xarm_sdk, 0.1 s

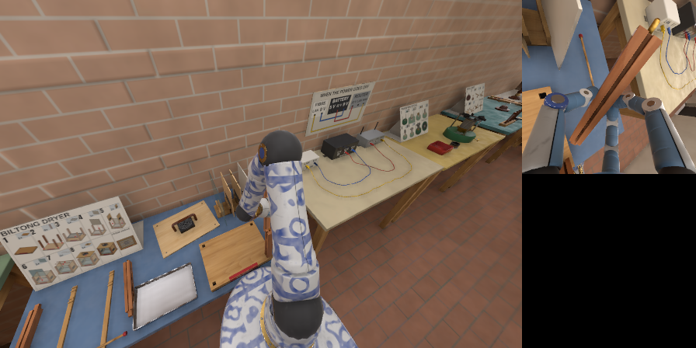R 476 -171 917, 39 -61 -68, -67 -70 24, 17, tips 0 -26 147, 6 10 140, -6 10 141. Base. Camera 14 112 1616, 66 -35 -67, -47 -88 0
arm.set_servo_cartesian([475.5, -171.0, 917.4, 160.6, -43.5, -30.3])
arm.set_gripper_position(101)
arm.move_thumb(0.0, -25.8, 146.7)
arm.move_index(6.0, 9.9, 140.3)
arm.move_middle(-6.4, 10.1, 140.8)
base.move(0.0, 0.0, 0.0)

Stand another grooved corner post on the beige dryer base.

arm.set_servo_cartesian([479.6, -160.2, 936.0, 156.7, -53.7, -35.3])
arm.set_gripper_position(9)
arm.move_thumb(0.0, -6.8, 138.7)
arm.move_index(2.0, 0.9, 136.4)
arm.move_middle(-1.1, 1.0, 135.8)
base.move(0.0, 0.1, 0.0)
